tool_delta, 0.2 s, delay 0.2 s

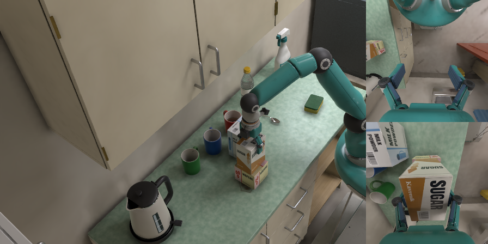R 109 1287 1107, 0 100 0, 75 0 -66, 70. L 511 1032 886, 0 100 0, 75 0 -66, 96. Camera 1488, -9 71 70, 99 12 0

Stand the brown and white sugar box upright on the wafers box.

R501501501500500500526 L500500500
